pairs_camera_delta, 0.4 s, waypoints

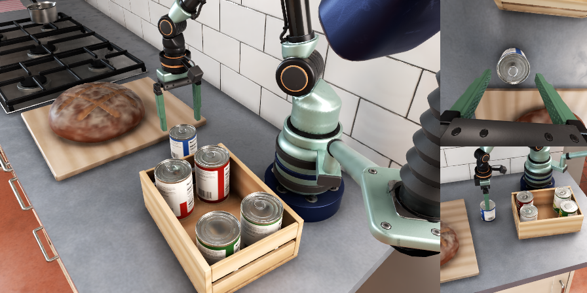R -97 -65 876, 1 81 58, -86 31 -41, 80. Camera 571, -1 -81 -58

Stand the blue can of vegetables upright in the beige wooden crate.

position x=+2 y=+54 z=+37
